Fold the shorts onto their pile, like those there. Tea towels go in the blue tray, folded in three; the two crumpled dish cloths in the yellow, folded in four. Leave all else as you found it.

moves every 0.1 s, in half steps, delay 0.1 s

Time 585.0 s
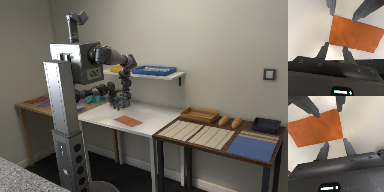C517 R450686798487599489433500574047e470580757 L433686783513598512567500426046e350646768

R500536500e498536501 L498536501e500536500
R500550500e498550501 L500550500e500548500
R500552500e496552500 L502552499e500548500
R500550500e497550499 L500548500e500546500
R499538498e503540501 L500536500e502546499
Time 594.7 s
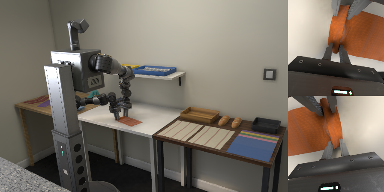C517 R449709797489599490431500572023e465602756 L434709781513598513569500428022e349660768

hold
R502504499498500501494 L498506501498500501495
hold
R504506498498500501494 L499508503500500500493
hold
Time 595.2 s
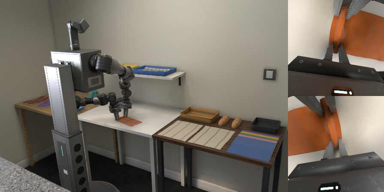C517 R449709798489599489431500572013e464603756 L433709781513598512569500428012e349660768

R501506497499500498494 L498506501500500500494
R502504499499500498494 L498506501501500502494
R502506499500500500495 L499506503501500502495
R502506499500500500495 L499506503500500500495
R502504499500500500495 L498508501500500500495
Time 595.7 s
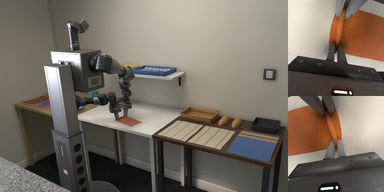C517 R449709797489599490431500572010e464603756 L433709781513598513569500428009e349660768

hold
hold
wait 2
R502500499 L498502501
R502486499e498486501 L498490501e501484497
R502468499e496468500 L500470500e501466497
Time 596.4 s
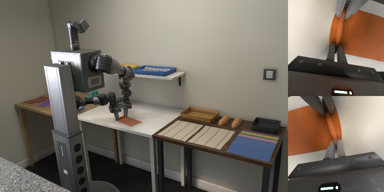C517 R449709797489599489431500572010e465602756 L433709781513598513569500428009e349660768

R500452500e498452501 L500452500e502452499
R497446499e503448501 L499446498e502452499
R500448500e503450501 L499450498e502454499
R500462500e493460499 L500462500e500454500
R500482500 L501482502e500472500
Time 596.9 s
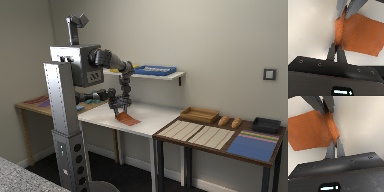C517 R449698797489599489431500572008e465592756 L433698781513598513569500428009e349650768

R500496500 Le500490500
hold
hold
L499498498
hold
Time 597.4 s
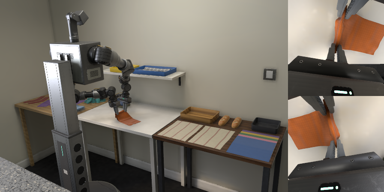C517 R449696797489599489431500572008e464589756 L433696782513598513569500428009e349646768

R500496500500504500500 L498496501501502502500
R503490501503508501500 L499488507502508504500
R504480504504514504500 L497480513504514503500
R506472504507518505500 L496472515506518504500
R506466504508522507500 L496466518508520507500
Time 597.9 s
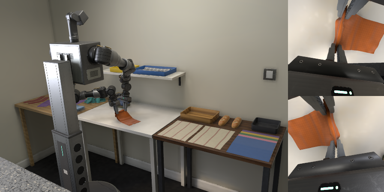C517 R450694798487599491434498575008e468588755 L433694783512598513566502425009e350646768

R507462505510524506500 L495462521508524507500
R506462508510526506500 L496462522508526507500
R504466507510526506500 L494466523510526506500
R504468507511524508500 L494468523511524508500
R502470508513524507500 L495470525512524505500
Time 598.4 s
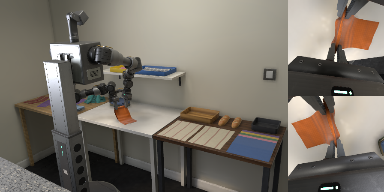C517 R451685799482598502451489586009e482584749 L432685788510598518549511414009e351646770

R502474508512524505500 L497474524513524504500
R500476509513524504500 L495476525515522504500
R500478509513522504500 L493478526513522504500
R498478510515522504500 L494476528513524503500
R498478510513524504500 L494478528514524502500
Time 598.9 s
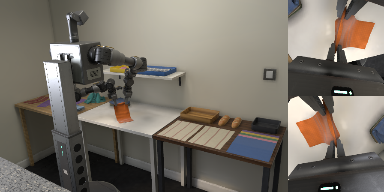C517 R452679801479596517470477593009e492583742 L431679794510596527531523408009e350645776

R498478510513524504500 L495478530515524504500
R498478510513524504500 L495478530515524504500
R496478511515524504500 L495478530513524504500
R496478511515524504500 L493478530514524502500
R497476513515524504500 L495476530514524502500
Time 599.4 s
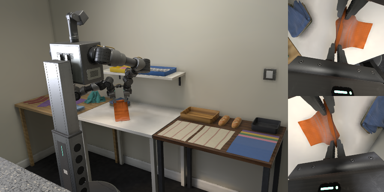C517 R451673804481593532490466593009e498585735 L429673801514592536511534407009e348644781

R497474513515524504500 L494476532514524502500
R496472513518522500500 L496472531515524499500
R496472513519524497500e504502494 L496472536518524495500
R493470517520524495500 L495468538520526495500
R490466521520526495500 L494466541520526495500
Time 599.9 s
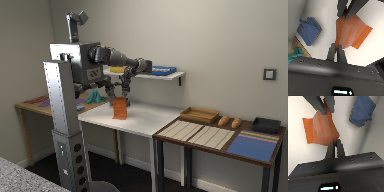C517 R451667807488587548509453588009e501587731 L428667809523587544492547412009e343642788

R488464522520526495500 L494466541520526495500
R488464522520528495500 L494464541519526493500
R488464522520526495500 L496464540519528493500
R488466520520526495500 L495466538520528495500
R488468520520524495500 L497466538518524495500
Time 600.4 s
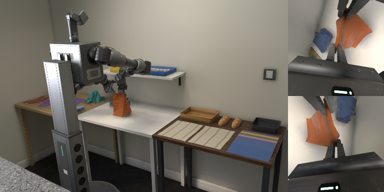C517 R448658812504578563524438575009e498588734 L427658819538577551476561425009e334637801

R487470518517522494500 L496470536515522495500
R490472516515520495500 L497474530513520495500
R491476513512518496500e474510520 L497476526513518495500
R494482510510514497500 L500482518510514497500
R495486507508508498500 L497490517506510499500
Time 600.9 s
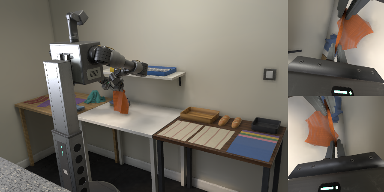C517 R445651816520568570534428560009e492592738 L426651827551568553466572440009e328622821

R499494503504504498500
L498498501
L499500498
hold
hold
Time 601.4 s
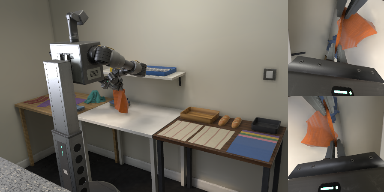C517 R445650817523566572536426557009e490593739 L426650829554566552464574443009e327614829

hold
hold
hold
hold
hold
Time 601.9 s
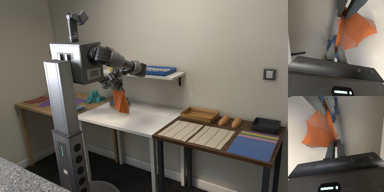C517 R445650817523566572536426557009e490593739 L426650829553566552464574443009e327614829

hold
hold
hold
hold
hold
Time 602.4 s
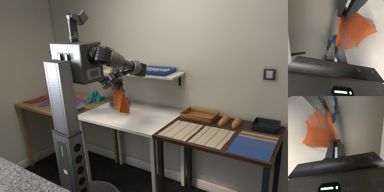C517 R445650817523566572536426557009e490593739 L426650829553566552464574443009e327614829

hold
hold
hold
hold
hold
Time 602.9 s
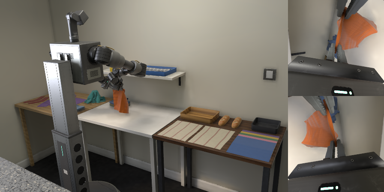C517 R445650817523566572536426557009e490593739 L426650829553566552464574443009e327614829

hold
hold
hold
hold
hold
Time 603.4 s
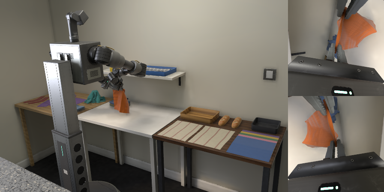C517 R445650817523566572536426557009e490593739 L426650829553566552464574443009e327614829

hold
hold
hold
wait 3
Le512486514
Le523474524
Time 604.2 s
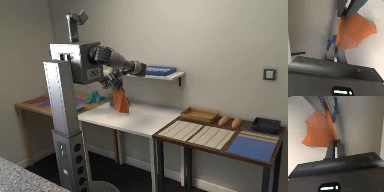C517 R445650817523566572536426557009e490593739 L426650829553566552464574443009e327614829

Le530466528
Le531468525
Le534462528
L500502500e539458528
Le541452528
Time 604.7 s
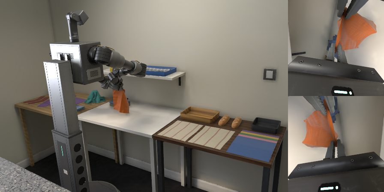C517 R445650817523566572536426557009e490593739 L426649829554566552464574443009e333605835

Le543448528
L500502500e546444528
Le549440527
Le553434525
Le556430519
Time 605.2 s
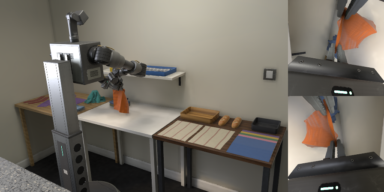C517 R445650817523566572535426557009e490593739 L426649829554566552464574443009e344592842

Le559428515
Le564428508
R498496496499500503500 L501496497498500501500e564428506
R495482491496500509500 L498480492493502504500e550434502
R494464483490498516500 L496460484487504509500e538434503
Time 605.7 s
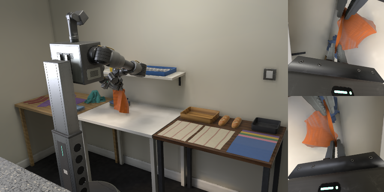C517 R445649817523566572536426557009e490593739 L426649829554566552464574443009e359574845

R495448476484498522500e499498503 L495442478480506514500e530410503
R495440473481498525500e511456517 L495432473478506518500e521396501
R495444471480498528500e523430520 L496432471474506520500e496404506
R497454472480498528500e533426508 L497442472474508520500e485426505
R498466474485498528500e540440491 L501454475479510520500
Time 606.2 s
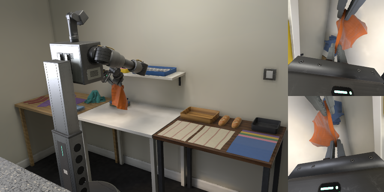C517 R443638811508577564547441565009e492588740 L425636823548579538454560434009e365553845

R498472479488498529500e543452478 L504462478481510521500
R501478479490500530500e545462470 L506468477482512522500
R503478479491498531500e545468464 L506468477483512524500
R503482479491498531500 L506472477484512526500
R502480481491498531500 L507472479484512526500
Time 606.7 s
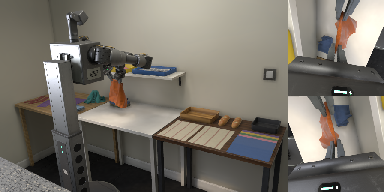C517 R443631806488583555558461571009e502577735 L425627818535592521439539431009e363541845

R500484482490498530500 L507474479483512524500
R501484484492498529500 L505478479483512524500
R502488486493498526500 L504480482483510524500e525464483
R502490486492500524500 L504482482484510522500e527454478
R503492487493500521500 L503484483486510521500e526466480
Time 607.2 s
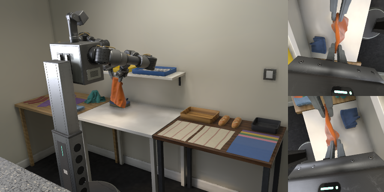C517 R443627802467581549564481574009e509578726 L427621813515599505426515434009e369534842

R503494487496500518506 L502488486488510517500e523482484
R502496490498500514500 L502490490495514512500e522492486
R501500493501502511510 L502494495501516506500
R500500496503502510500 L500494496504518504500
R500500496503502510500 L502494495505516502500
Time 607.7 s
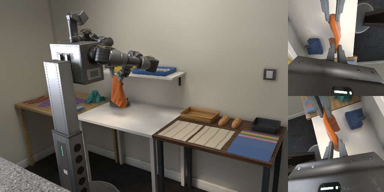C517 R444626799456577546567493574019e512581720 L428618810503600497419500442009e374528838

R500498496503502510500 L501494493505516502500
R502500495502502508504 L502496495505516502500
R500500496502502508500 L500498496504516503500e513484487
R501500497502502508506 L500498496504514503500
R501500497502502508500 L500496496504514503500
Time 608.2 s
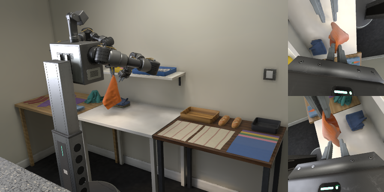C517 R444626798451573549568497573023e513584715 L428617808501600501412501453009e377526835

R500500496504502507506 L502496495505516502500
R501502493502502508500 L502496495505518502500
R503502492501502506505 L502496495505520502500
R505502493503502505500 L502496495505522502500
R506502490505502506500 L502496495504524500500
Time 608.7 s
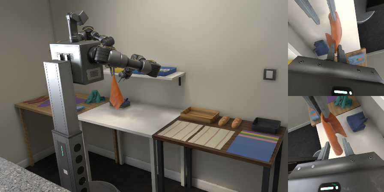C517 R445626797448569550570500572040e514587711 L428616807499600505406501467009e380523832

R507506487507502505500 L502496495504524500500e506484490
R511506486507502505500 L502494495504526498500
R513510482505500506500 L503494492504528498500
R514512479505500506500 L503496492504530498500
R516516478505500506500 L504496494506530499500
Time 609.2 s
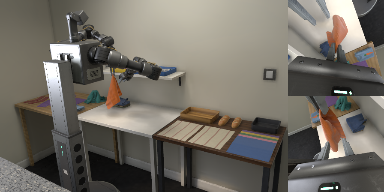C517 R447627794445563554571500571040e515591703 L429615806501600508401502488009e382520830

R515512481504502504500 L503496496506526499500
R510508488 L501496497502516499500
R504502496 L501498497500506500500
hold
hold
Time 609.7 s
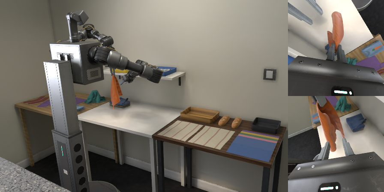C517 R450630790444560557571500570040e516594696 L430614805503599511400503505009e382519829

R500502500501500502500 L498500501500502500500
R506506490504500503500 L501498497502512499500
R515512481504500504500 L502496495504524498500
R519516475504500504500 L505494493505532497500
R520520474504502504500 L504494491506534499500
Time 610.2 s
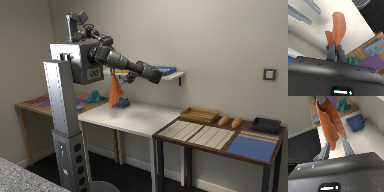C517 R451631789443558558571500570040e516596693 L430614805505599512401503513009e382519829

R519520475506502504500 L503496492506536499500
R517520476505500506500 L504496494505536497500
R518520478505500506500 L502496495505536497500
R517518480504500504500 L502496495505534497500e497488495
R515518481504502504500 L503496496506534499500
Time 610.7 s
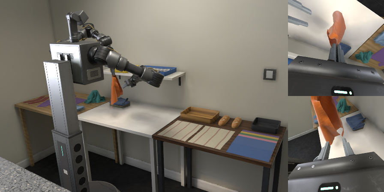C517 R456636783441553560571501570040e517599682 L431613803510598514410503543002e382517828

R512518480504502504500 L504496496506536499500
R512518483504502504500 L504498496506536499500
R509516487504500504500 L503498496505536497500
R504516491504500503500 L501498497505534497500
R501514493504500503500 L502500499505534497500
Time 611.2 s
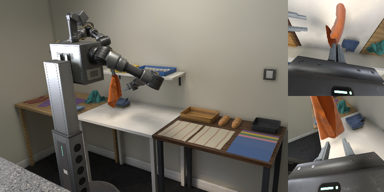C517 R459640778439549563572500569040e516601674 L432612802516597515426501568002e382515828

R497514495504500503500 L504500498504534498500
R497512495504498503500 L503500496501534497500
R497512495 L503498496500536496500
R496512497502498504500 L503500496500538496500
R496512497502498504500 L504500498500540496500e477506516
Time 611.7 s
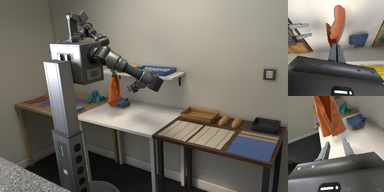C517 R459644777438546564571500570040e515603672 L432612801523597512449501586002e378516831

R496512497502496504500 L504500498500540496500
R498510496 L504498498500540496500
R498512496503498501500 L503500496500542496500
R498512496504498503500 L504500496499542494500
R496512496 L503500496499542494500
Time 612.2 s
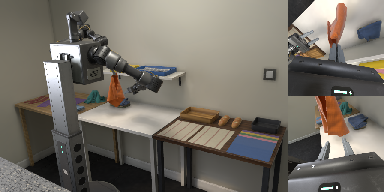C517 R458647776435543563570501571040e514605671 L433612800529596503482502598002e372519835

R496510497501498502500 L503498496500542496500
R496510497503496501500 L503500496500542496500
R498510496 L503500496500540496500e479510513
R498512496502498504500 L501500497500540496500
R498510496502498504500 L501498497500538496500
